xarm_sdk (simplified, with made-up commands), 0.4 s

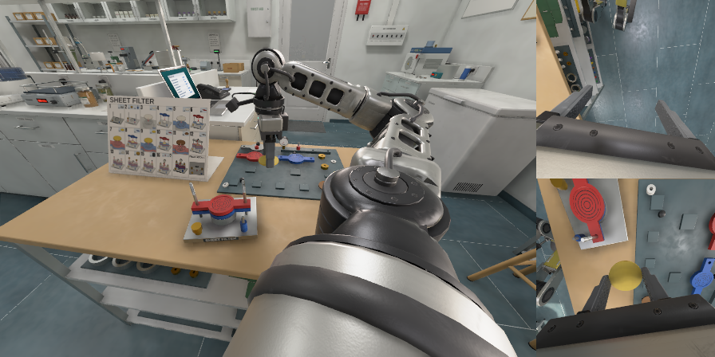R 280 -454 974, 0 0 -100, 57 -82 0, 54. L 407 224 1171, 0 0 -100, 0 100 0, 110. Base. Head -62 36. Camera 81 -77 1213, 38 -71 -59, -88 -47 0
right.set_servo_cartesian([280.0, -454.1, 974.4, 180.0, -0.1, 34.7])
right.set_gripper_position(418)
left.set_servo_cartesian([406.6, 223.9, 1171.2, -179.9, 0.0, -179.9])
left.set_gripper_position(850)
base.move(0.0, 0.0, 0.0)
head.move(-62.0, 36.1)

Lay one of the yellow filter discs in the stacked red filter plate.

right.set_servo_cartesian([325.8, -386.5, 975.1, 180.1, -0.3, 34.1])
right.set_gripper_position(343)
left.set_servo_cartesian([406.2, 223.9, 1171.4, -179.9, -0.1, -179.9])
